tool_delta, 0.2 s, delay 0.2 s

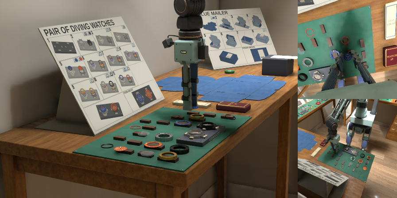R 114 340 1408, 1 100 1, 44 -1 90, 30. Base. Camera 399, 0 23 97, 100 2 0

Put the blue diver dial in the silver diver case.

R461408499500500496497 B500500500
